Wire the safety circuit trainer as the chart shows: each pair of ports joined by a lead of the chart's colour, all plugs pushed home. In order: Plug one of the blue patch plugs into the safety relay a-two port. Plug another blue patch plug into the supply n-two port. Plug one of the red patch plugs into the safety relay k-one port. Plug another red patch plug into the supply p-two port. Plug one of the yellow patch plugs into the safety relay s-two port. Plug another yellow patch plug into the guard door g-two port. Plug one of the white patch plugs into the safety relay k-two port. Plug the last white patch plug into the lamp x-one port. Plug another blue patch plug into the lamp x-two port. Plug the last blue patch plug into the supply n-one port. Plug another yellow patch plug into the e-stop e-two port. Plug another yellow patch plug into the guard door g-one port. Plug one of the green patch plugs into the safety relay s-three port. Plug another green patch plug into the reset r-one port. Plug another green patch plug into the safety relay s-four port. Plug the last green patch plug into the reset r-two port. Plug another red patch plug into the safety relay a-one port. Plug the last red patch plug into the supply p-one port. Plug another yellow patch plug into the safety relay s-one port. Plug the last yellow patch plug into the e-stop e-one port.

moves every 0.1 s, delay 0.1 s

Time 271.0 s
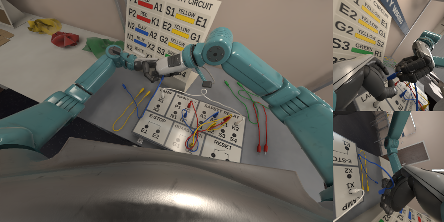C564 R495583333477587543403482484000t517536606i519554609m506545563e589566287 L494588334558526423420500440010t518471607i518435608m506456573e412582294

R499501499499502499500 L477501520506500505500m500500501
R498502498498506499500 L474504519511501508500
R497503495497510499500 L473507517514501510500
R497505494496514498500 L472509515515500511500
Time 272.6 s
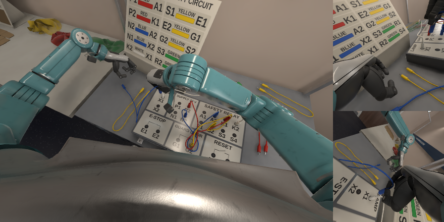C564 R492592323508597525422491561000t517536606i519554609m506545563e574576287 L448610357519595473418500443010t518471607i518435608m506457574e393567293

R497508495495517502500e486506498 L475519507515500511500
R498508495495517502500 L476520506515501511500
R498508495496517502500 L479519505513501509500
R498509495496517503500 L484516504508500505500
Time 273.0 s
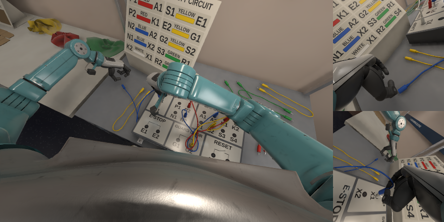C564 R491596321510598515440494580000t517536606i519554609m506545563e568579285 L437618361503600495418499443010t518471607i518435608m506457574e388567287

R498509496496517503500 L490511502504500502500
R499509496496517503500 L496506501
R499509496496516503500 L499502501
R499508497497513503500
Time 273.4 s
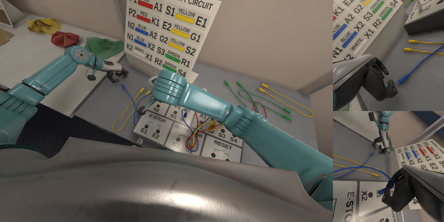C564 R490600318508599507462497593000t517536606i519554609m506545563e562583283 L433622362500600500418500443010t518471607i518435608m506457574e386568284

R499508498499509502500
R499510498
R499509499
R500505500500500500500
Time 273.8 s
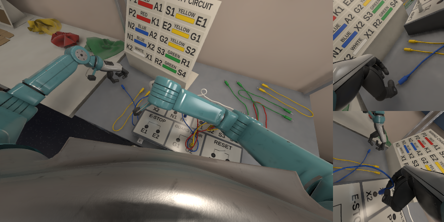C564 R490604317506600504473498596000t517536606i519554609m506545563e559586280 L433622362500600500418500443010t518471607i518435608m506457574e386568285

hold
hold
R499503499501500499500
R498506498503500499500
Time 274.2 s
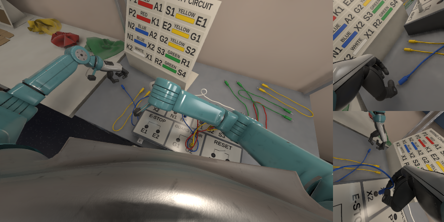C564 R490604317506600504473498596000t517536606i519554609m506545563e559586280 L433622362500600500418500443010t518471607i518435608m506457574e386568285

R498506498
R499505500
R500505501
R500504500
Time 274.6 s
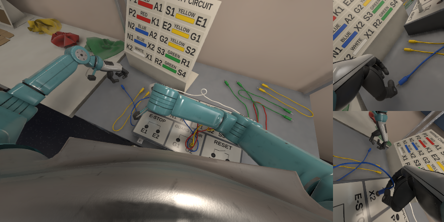C564 R489607317507600507473495596000t517536606i519554609m506545563e559587279 L433622362500600500418500443010t518471607i518435608m506457574e387568285

R500503499
R500504500
hold
hold
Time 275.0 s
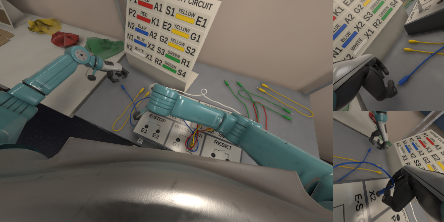C564 R489607317507600507473495596000t517536606i519554609m506545563e559588279 L433622362500600500418500443010t518471607i518435608m506457574e386568285

hold
hold
R501501499
R501499499500500499500
R500498500501500499500 L500500500
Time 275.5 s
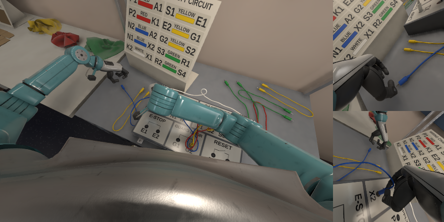C564 R489607317507600507473495596000t517536606i519554609m506545563e559588279 L433622362500600500418500443010t518471607i518435608m506457574e386568285

R499498501503500499500
hold
R500501501
R500503500
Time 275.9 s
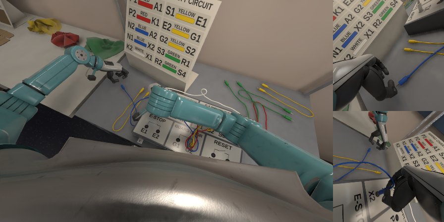C564 R489607317508599509473493596000t517536606i519554609m506545563e559587279 L433622362500600500418500443010t518471607i518435608m506457574e386568285

R500504500
R500504500
hold
hold
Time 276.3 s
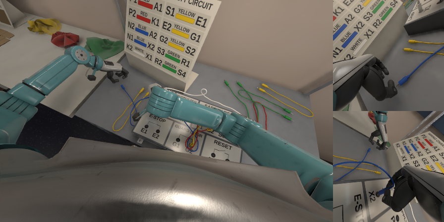C564 R489607317508599510473493596000t517536606i519554609m506545563e559588279 L433622362500600500418500443010t518471607i518435608m506457574e386568285

hold
R500502500
R500503500
R500504500e503499501
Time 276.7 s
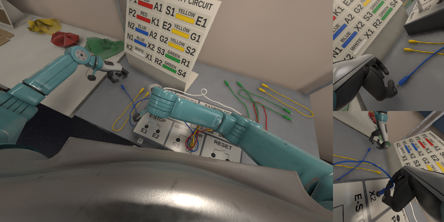C564 R489608318508599510473493596000t517536606i519554609m506545563e559588278 L433622362500600500418500443010t518471607i518435608m506457574e386568285

hold
R501503500
hold
hold
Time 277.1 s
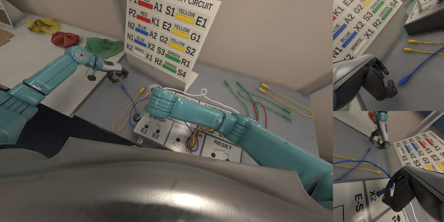C564 R489608318508599510473493596000t517536606i519554609m506545563e560587279 L433622362500600500418500443010t518471607i518435608m506457574e386568285

R501504500497500504500t502512494i502487492
R501505499495499507500t503514492i503486490
R501507499495499507500t503515492i503485490
R501509499497500504500
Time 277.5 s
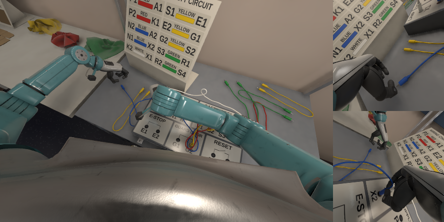C564 R489609317502600506472495596000t517536606i519554609m506545563e561588278 L433622362500600500418500443010t518471607i518435608m506457574e386568285

R501511499498500502500
R501514499
R501516499
R500518499
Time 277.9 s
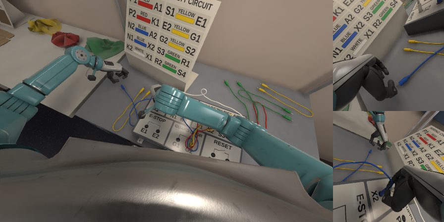C564 R489610318498600504473495596000t517536606i519554608m506545563e563589277 L433622362500600500418500443010t518471607i518435608m506457574e386568285

hold
hold
hold
hold
R500507498t502512495i502489493m500500501 L499509495
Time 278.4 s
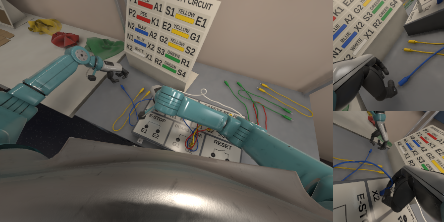C564 R488611318498600504473495596000t517535605i519554608m506545563e563590276 L433622362500600500418500443010t518471607i518435608m506457574e386568285

R500502498t500500502i500503499m500500502 L499517489
R500499498t497486503i497517501m500500506 L499520489500499500500
R499495499t497480504i497522502m500498509 L499519493
R500487500t498480502i496523501 L500516496
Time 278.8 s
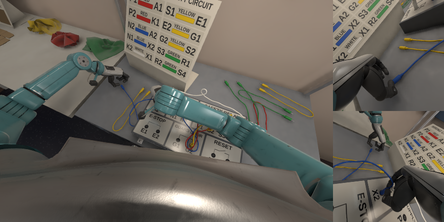C564 R489611317499600503473497596002t516534606i519558607m506544565e563590276 L433628359500600500418500443010t518471607i518435608m506457574e385570282

R500479500t500488501i498512500m500500506 L500512498
R500474500t501495499 L500506500
R500474500t501499499
R500476500e494488512
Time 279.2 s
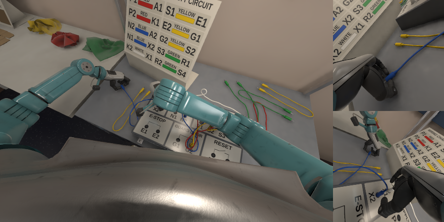C564 R489603317499600503473496596032t515514609i516579609m506543574e561587278 L433633358500600500418500443010t518471607i518436608m506457574e386572281

R500480501e498486514 Lt499499499
R500489501e500490510
hold
hold
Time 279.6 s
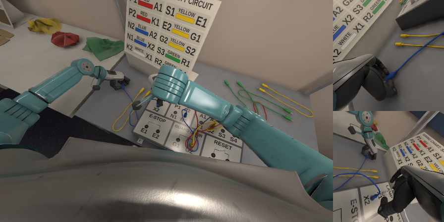C564 R489595317499600503473496596032t516515608i516579609m506544574e560583283 L433633358500600500418500443009t517470606i518436607m506457574e386572281

R500498500501499499500t501503499i501497499 Lt500498500i500502500
R500495501502498498500t501508499i501492499e503491508 L500501500t500496500i500505500
R500494502502497497500t502511499i502488499e505487511
R501494502502497497500t501509499i501489500e505487510 Lt500497500i500504500
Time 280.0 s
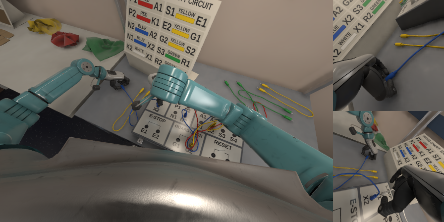C564 R489594317500600505471495596027t516517607i516576608m506544574e560581285 L433633358500600500418500443007t517468606i518437607m506457574e386572281

R501494502502497497500t501507499i501495500e504488509 Li500504500
R501493503503496497500t499498500e504487509 Lt500501500i500504500
R501492503503496496500t499497499i500498498m500500498e505486509 L500496500499500500500i500501499
R501491503504495496500t500497500i500499500m499500500e504485509 L501490499t501497498i501503498m500500497
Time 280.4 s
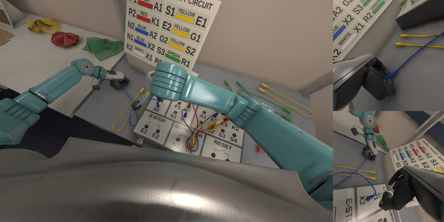C564 R489591318504600509466493594014t517527606i518567608m506544574e562575289 L433633358500600500418500443003t517467606i518441608m506457574e386572281

R501491504504495496500t501503500i500499500e505485509 L504483499497500497500t501494497i501504497
R502491504504495497500m500500501e505485509 L507478498495500493500m500500497
R502491504504496497500e505485509 L513473496492500489500t501494498i501506498m500500497
R502492504504496496500t500501499i500497499m500500499e504485508 L518471493489500487500m500500497
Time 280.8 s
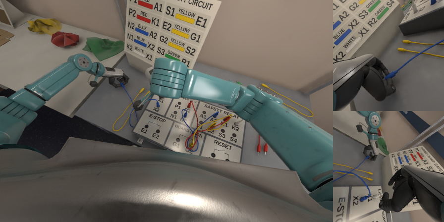C564 R490587320509598515459490591014t517526606i518566608m506544574e564569293 L435626357505600496418502443001t518466605i519442607m506457571e385570282

R502492504504496496500t500501500i500499500m500500501e504487506 L522470492488501485500t501494498m500500497
R502491504504496497500t500501500i500498500m500500499 L524471491488501485500t501493497m500500497
R501491504504495497500i500501500m500500501 L525473491489501486500i501506497m500500497
R501491504504495497500i500501500 L527475490489502486500
